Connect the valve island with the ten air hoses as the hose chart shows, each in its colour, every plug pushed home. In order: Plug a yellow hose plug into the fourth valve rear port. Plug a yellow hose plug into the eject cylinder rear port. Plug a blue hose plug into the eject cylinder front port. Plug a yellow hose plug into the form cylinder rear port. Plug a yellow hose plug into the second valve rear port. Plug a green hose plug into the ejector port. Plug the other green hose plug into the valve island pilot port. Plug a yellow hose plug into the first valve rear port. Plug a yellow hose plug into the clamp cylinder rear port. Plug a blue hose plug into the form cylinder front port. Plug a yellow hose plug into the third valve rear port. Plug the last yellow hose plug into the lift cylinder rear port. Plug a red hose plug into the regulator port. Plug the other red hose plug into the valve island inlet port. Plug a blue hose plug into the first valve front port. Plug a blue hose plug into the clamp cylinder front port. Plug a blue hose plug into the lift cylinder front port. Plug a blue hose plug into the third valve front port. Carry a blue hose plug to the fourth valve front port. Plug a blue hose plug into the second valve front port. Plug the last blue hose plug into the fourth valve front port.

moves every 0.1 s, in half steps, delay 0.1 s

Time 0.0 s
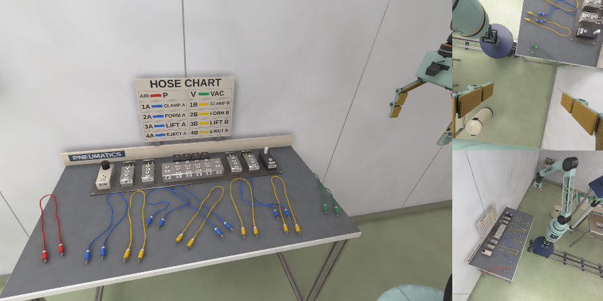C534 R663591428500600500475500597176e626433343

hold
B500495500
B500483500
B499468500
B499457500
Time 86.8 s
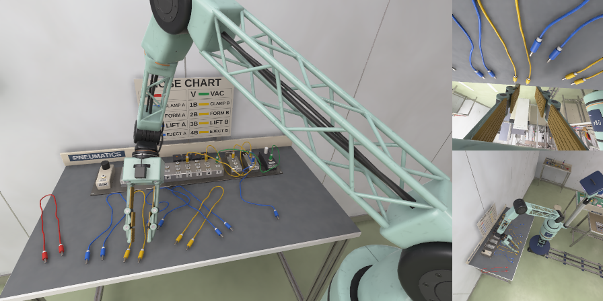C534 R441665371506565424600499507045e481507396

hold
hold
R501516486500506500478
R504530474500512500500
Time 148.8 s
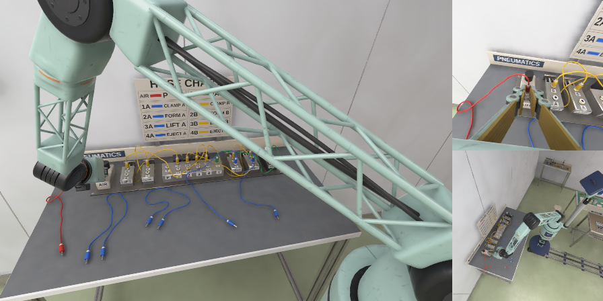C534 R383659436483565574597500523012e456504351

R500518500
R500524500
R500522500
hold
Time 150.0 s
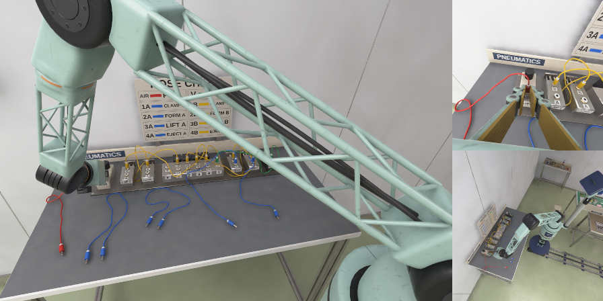C534 R383661436482565574597500523012e456506352

R500498500500498502509
hold
hold
R501498496
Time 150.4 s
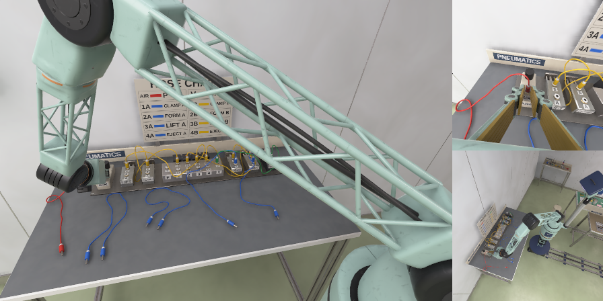C534 R383661436482565574597501523021e456505352

R504486484497500497500
R507472471491500494500
R510460465483498492500
R508452467476496488500
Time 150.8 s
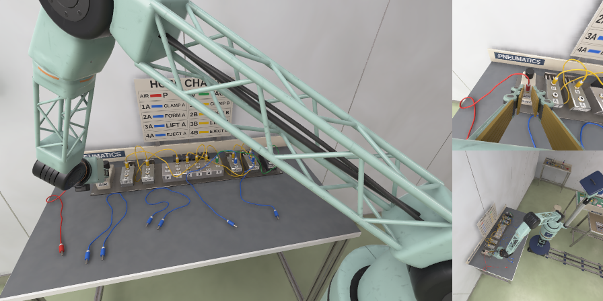C534 R384658433483567572597499524021e458501350

R507450479472496487500
R501452486472496489500
R502454492474496490500
R501452494478496491500
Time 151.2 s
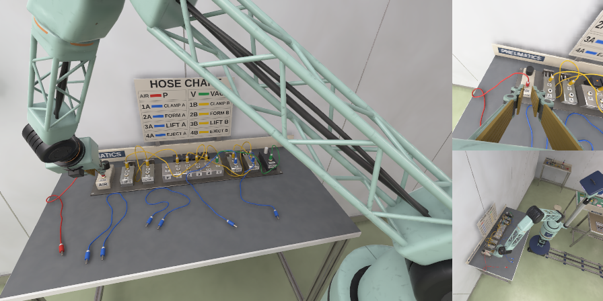C534 R385647427486580559596496527021e466488350

R499454494476496490500
R500452492476496490524
R498452481474496490500
R496458466470494487500
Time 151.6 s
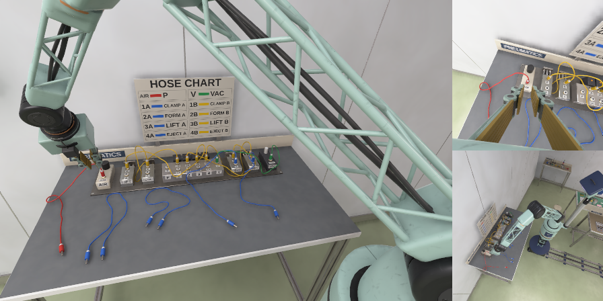C534 R386637426491589545595494531021e472481353

R490480448466494486500
R487506433462494485500
R484524428462494485500
R484532428462492485500
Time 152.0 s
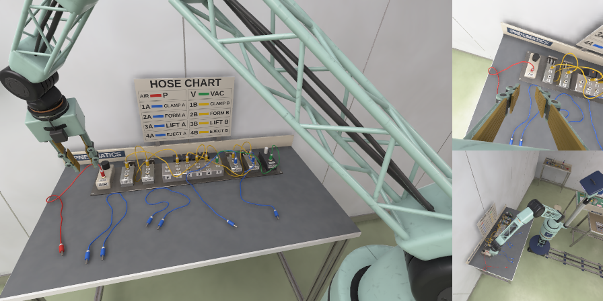C534 R384632415499597524593491537045e473482355

R484536428460492485500
R484538428460494485500
R483538430460494485500
R486536429460494485500
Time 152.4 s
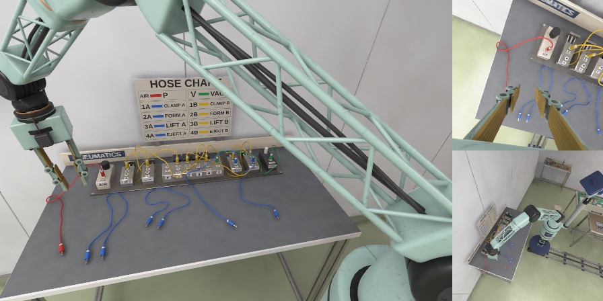C534 R381639399511599499589491544045e465495358

R484536428460494486500
R486538429460494486500
R487542431460494485500
R486546435460494485500
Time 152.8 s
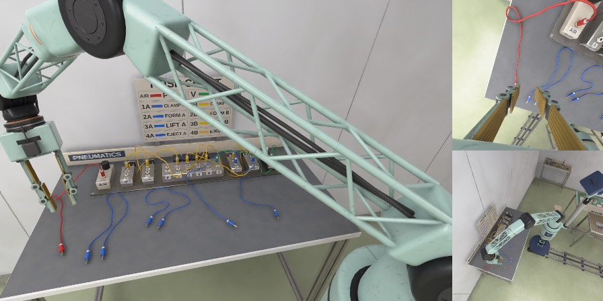C534 R378646384523594475586493551045e455514362

R490548446464494485500
R493550459466496488500
R495552470470498489500
R496548481474498490500
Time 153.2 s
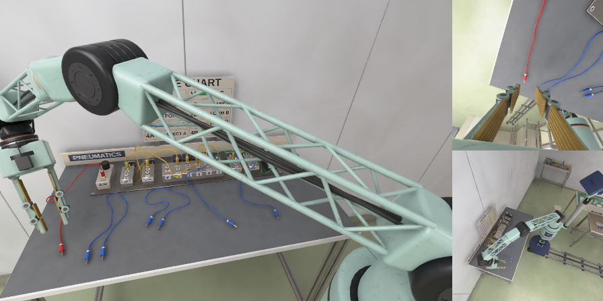C534 R376655372534583455583496556045e447542365

R501540488477498493500
R503528495483498494500
R504516499
R500508500494502499500
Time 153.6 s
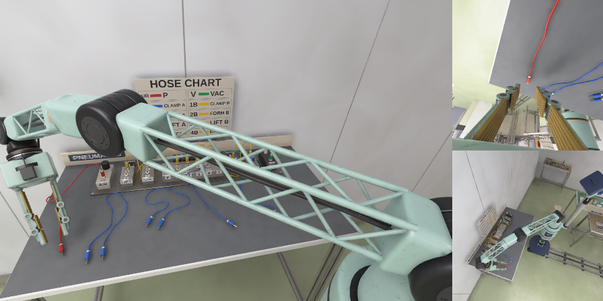C534 R375663369540574446581499559045e444566368

hold
hold
hold
R505518497498504500478
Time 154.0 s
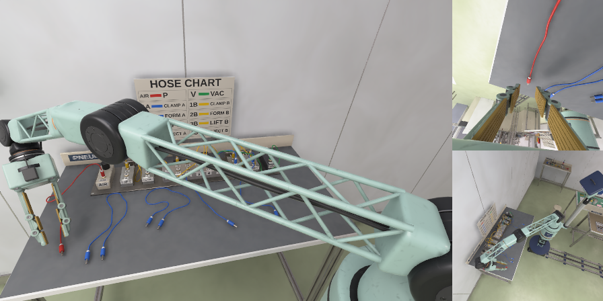C534 R375664369541572444581500558045e444570369

R507534496497508497500
R505536495497508497500
R503528497
R502520499
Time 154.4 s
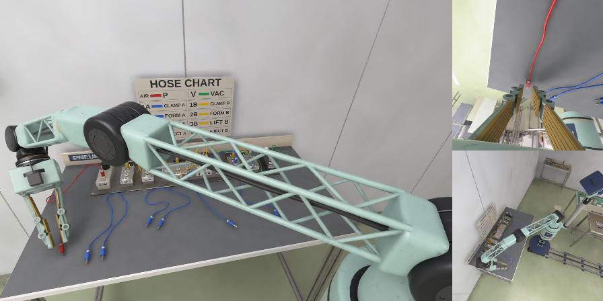C534 R376670368539570441584500555023e445573371

R500512500
R498506500
R498500500500500500476
R500500502
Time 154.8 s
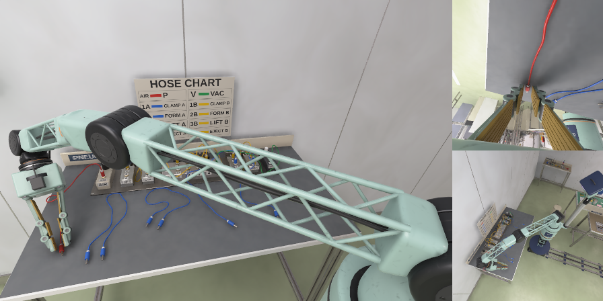C534 R377673368539570440584500555023e445575371

R500502500
hold
hold
R500500500
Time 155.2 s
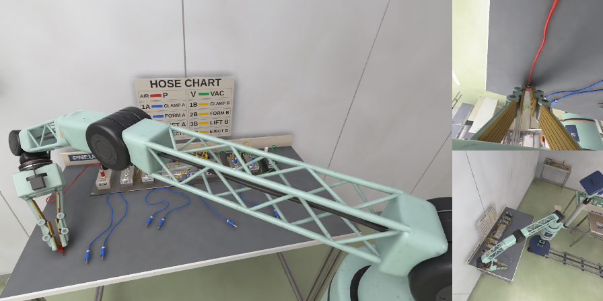C534 R377673368539570440584500555012e445576371

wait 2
R500480500499504504500
R502460500500506508500
R503446507503508513500
R502444509507510516500
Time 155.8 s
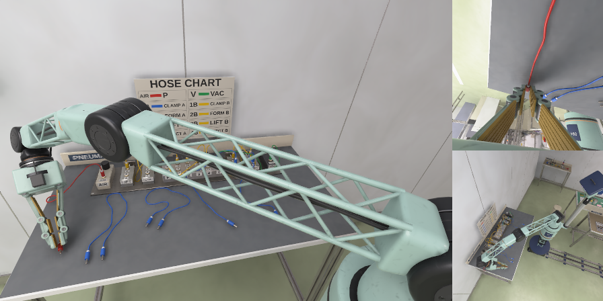C534 R377669368536570439585502553012e446567372

R505442512507512516500
R512440517508512518500
R518442527510514519500
R525442533512516517500
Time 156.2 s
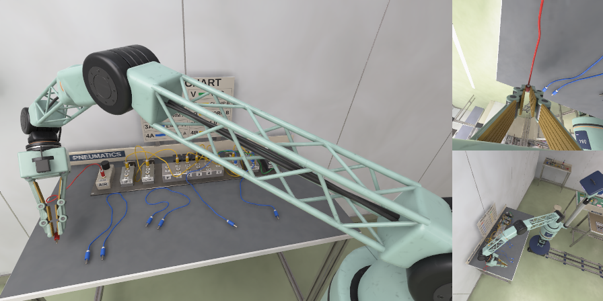C534 R378657370522576438588511545012e452538374

R531448542514516518500
R540454550516518518500
R545464560518520519500
R552474566522520520500
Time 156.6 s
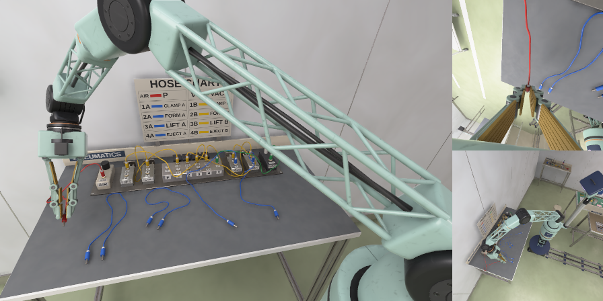C534 R385647379502582443592521534012e466509377

R556482569525520516500
R556484569527520515500
R553486570530518513500
R556488569531516509500
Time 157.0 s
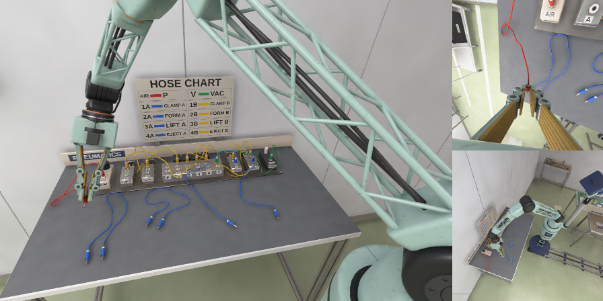C534 R397642394481589458592531523012e483486379

R554490566531516507500
R552490568534516506500
R552488568536514506500
R554488566536514504500
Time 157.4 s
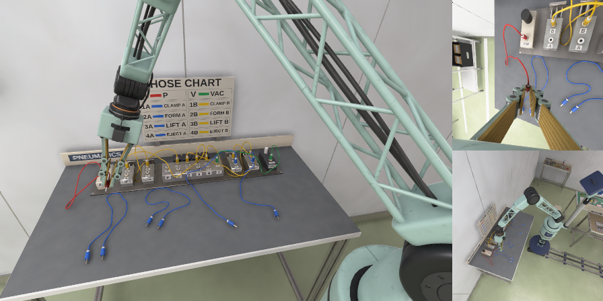C534 R409640409468593481592535518012e496472378

R554490566537514500500
R552492566537512499500
R550492565537510499500
R551492563538510497500
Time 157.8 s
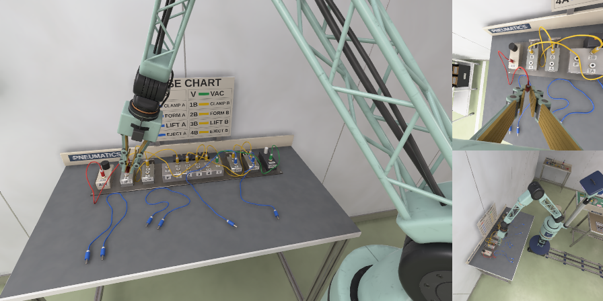C534 R421638425463593508592535519012e504463374

R551496561538512495500
R556502560539510493500
R560516561539510491500
R558522561538510488500
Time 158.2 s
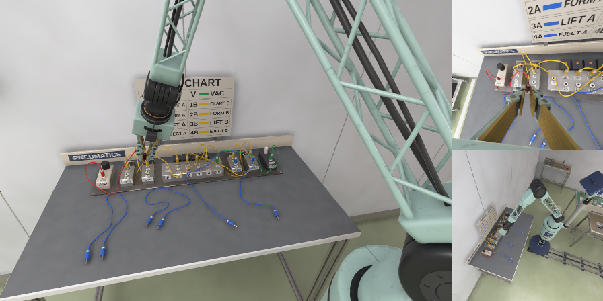C534 R431635439466588534594528521012e507459372

R546538558536508486500
R538552550535506482500
R525564535533506481500
R512566519531504481500
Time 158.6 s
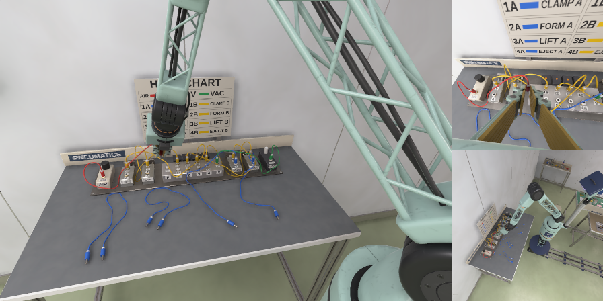C534 R443642452475579556596515522012e500467375

R502554509524500485500
R498538501514500491500
R496522499505500495500
R494514499
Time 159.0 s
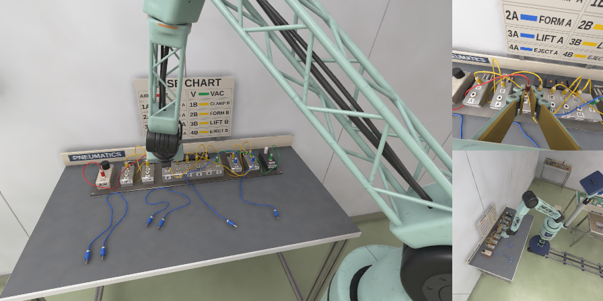C534 R446653455483571569597501523012e487480377

hold
hold
hold
hold
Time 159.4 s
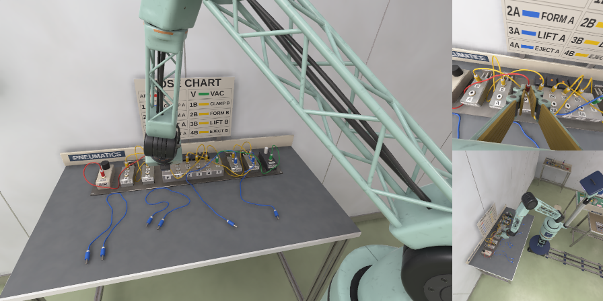C534 R445655455484571569597500523012e486482377

R498482500
R498462500
R500452500
R504454501
R514470503
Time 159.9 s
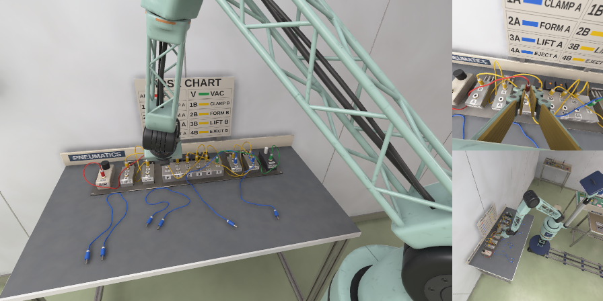C534 R445648455484571569597500523012e489476375

R525488506
R527508508
R525520506
R516534504
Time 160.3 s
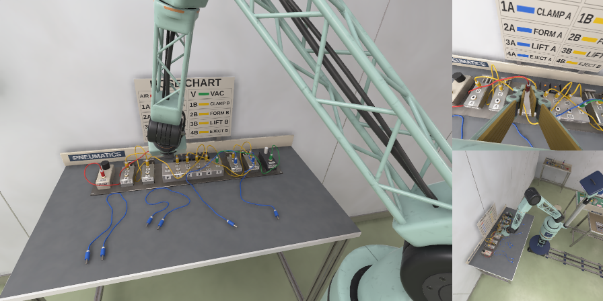C534 R449645456484571569597500523012e493473376

R504544501
R488536497
R477518495
R475512492
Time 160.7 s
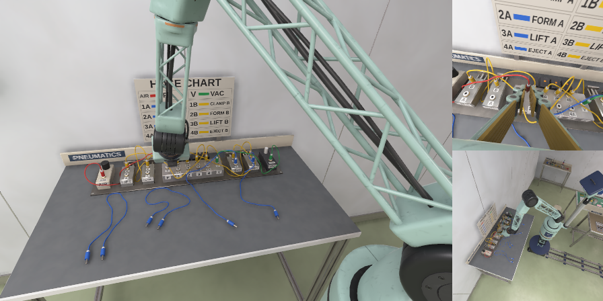C534 R450652456484570569597500523012e489479379

R477512495
R482508496
R488502497
R494500499
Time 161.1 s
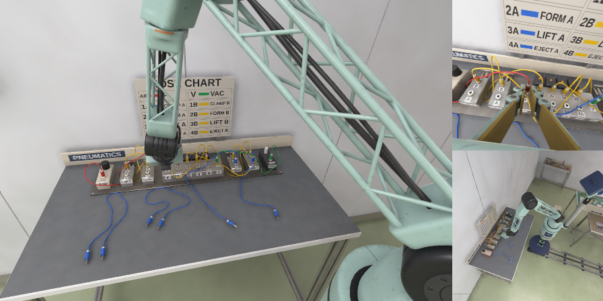C534 R445655455484571569597499523012e486482377

hold
hold
hold
R504504501
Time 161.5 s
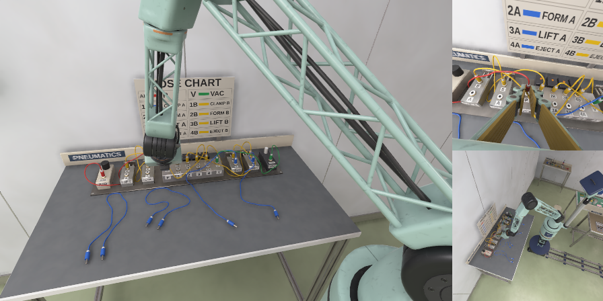C534 R445655455484571569597500523012e486482377

R504508501
R501510502
R500510500
hold
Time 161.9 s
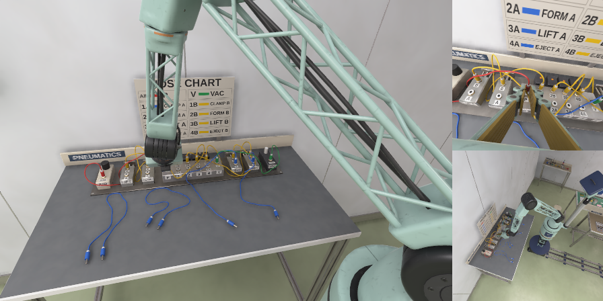C534 R445656455484571569597500523012e485483378

R497502495
R492500490
R487500487
R482504481
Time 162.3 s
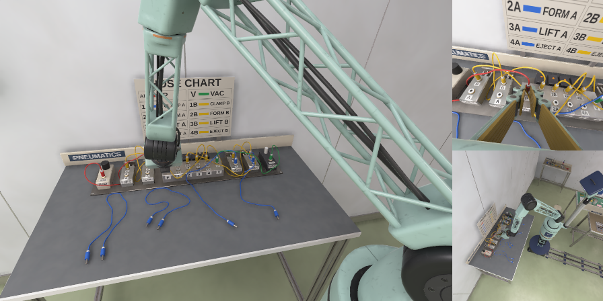C534 R444657454484571569597500523012e484484378

R478510478
R479508477
R484502480
R494490490500500500500
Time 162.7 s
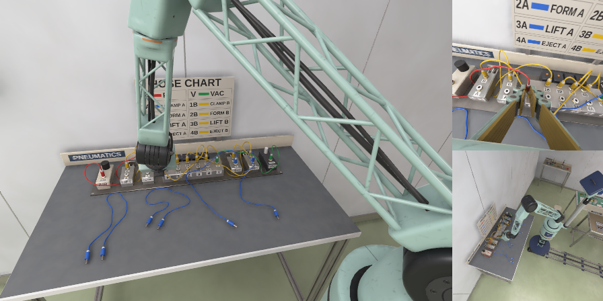C534 R440658450484571569597500523012e480485374

R503482505
R516482520
R526486529
R526494529
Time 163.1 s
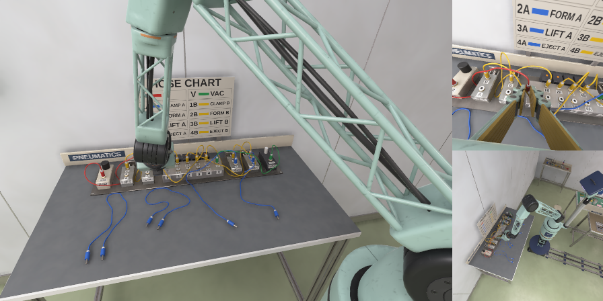C534 R441655450484570569597499523012e482483373

R522498522
R510500511
R503500505
hold
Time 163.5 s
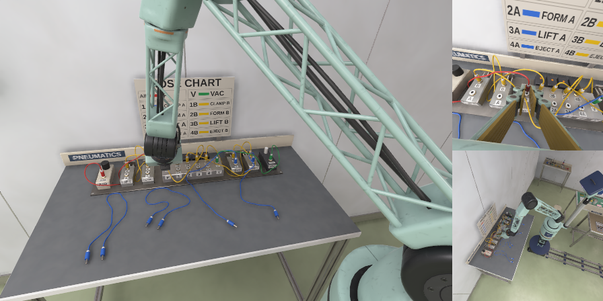C534 R445655455484571569597500523012e486482377

hold
R500506500
R500514500
R500520500
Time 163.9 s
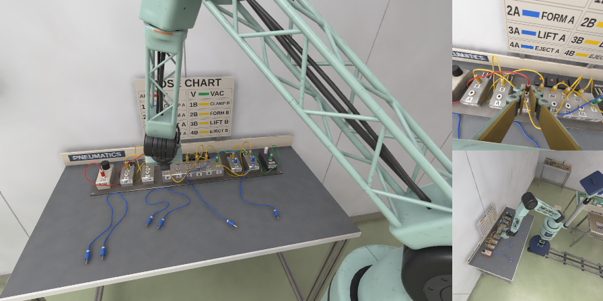C534 R445655455484571569597500523012e486482377

R500518500502500500500
R498510500
R500506500
hold
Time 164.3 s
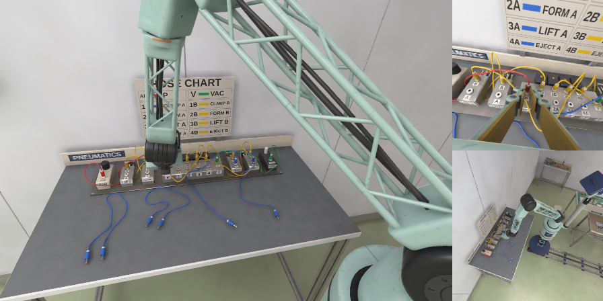C534 R445658455484570570597500523012e483485378

hold
R500510500
R500518500
R500522500
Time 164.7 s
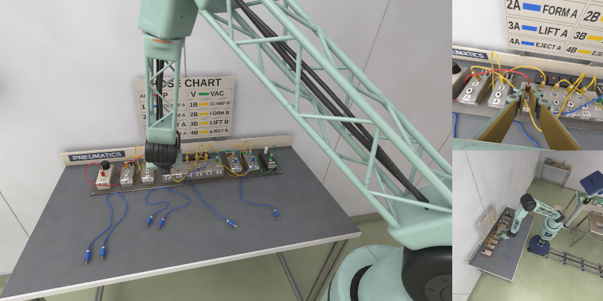C534 R445659455484570570597500523012e483486379

R500522500
hold
hold
R500506500
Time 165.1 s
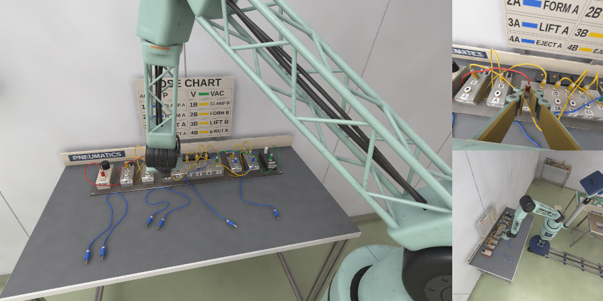C534 R445661455484568571597500523012e481488379

R500500500
R502498500
hold
hold
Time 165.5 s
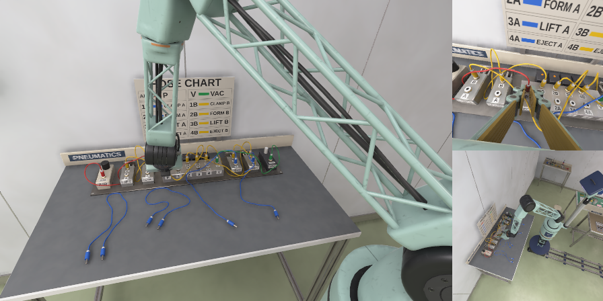C534 R445661455484570569597500523012e482487379

R500498500500502498514
R500498500499502498510
hold
hold
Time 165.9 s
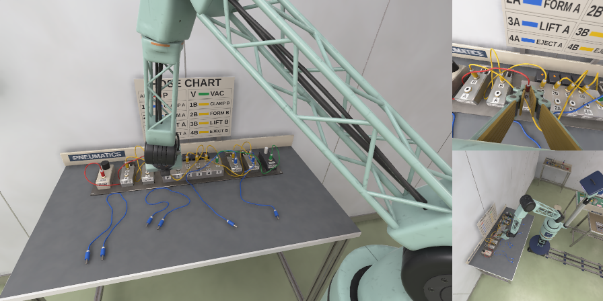C534 R445661455485571569597499522015e482487379

hold
R500502500
R502494492500500502500
R505482481495500503500
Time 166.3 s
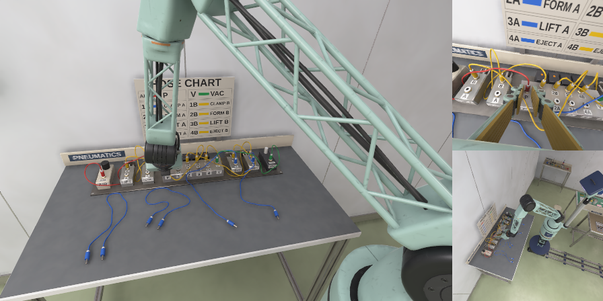C534 R445661455484571569597499523022e483487379

R507466471486502507500
R505454468475504511500
R506446473470506514500
R505438481467508517500
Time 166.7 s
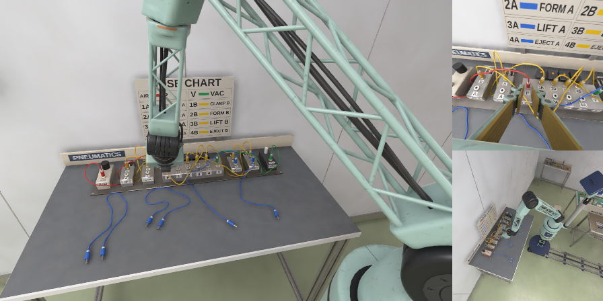C534 R446654449482576563598506521022e489477376

R501434486465508518500
R501430488465506518500
R502434482465506518500
R503440472463504516500
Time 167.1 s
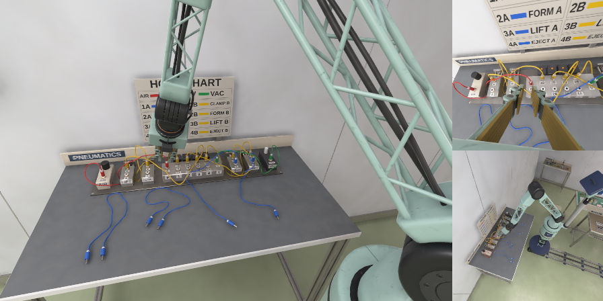C534 R447640446475585546597522511022e506461374

R505462460462502512523
R504490449461500507500
R500514447460500503500
R504526448459500501500
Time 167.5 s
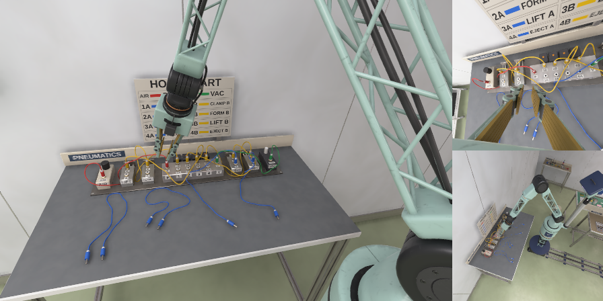C534 R448632437469592524595532501030e518454374

R506530450459500501500
R506532450459500501500
R505532452461500501500
R505532452461500499500
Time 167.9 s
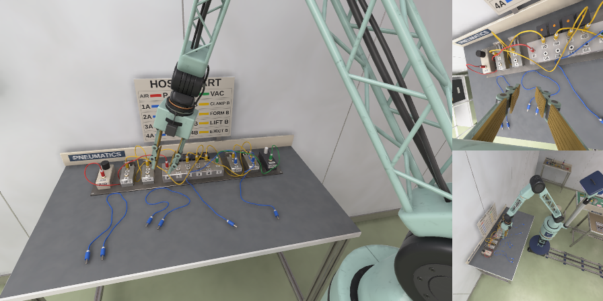C534 R450639426470595498595530491045e518458381

R505532452460500497500
R503532453460498497500
R505532454460498497500
R504534456460500495500
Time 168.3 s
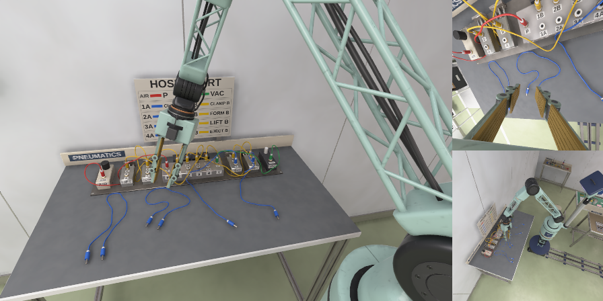C534 R451646415473592472596523483045e515467391

R505536460460500495500
R504540464460498495500
R503544470460498495500
R502548474460498495500
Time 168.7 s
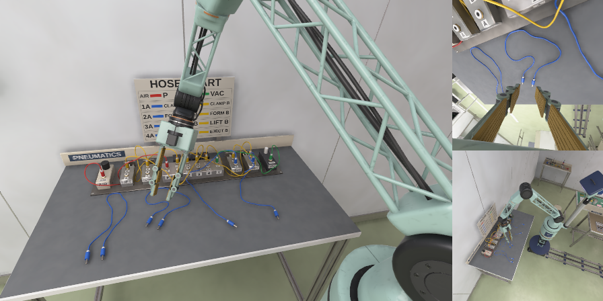C534 R452653406478582448597513478045e509482403

R502546482464498494500
R502538490472500496500
R501526496482500498500
R500516498488500499500
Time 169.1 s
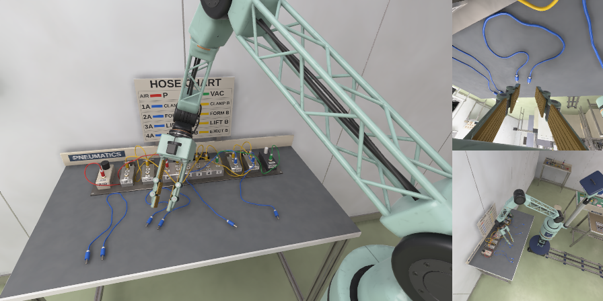C534 R453662402483569429598501478045e504502415

R499510498
hold
hold
hold
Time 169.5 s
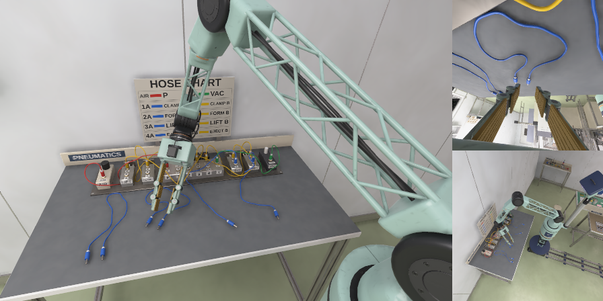C534 R453665402484565425598500478045e503508418

R497516487500500502478
R494530474500498502500
R493536476
R497530485
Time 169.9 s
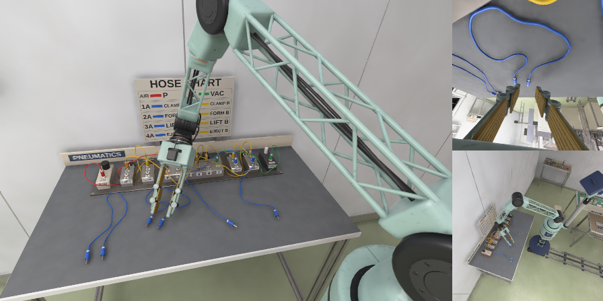C534 R452668399483564425598501479045e501510418

R501520496500500500500
R500514498
hold
hold
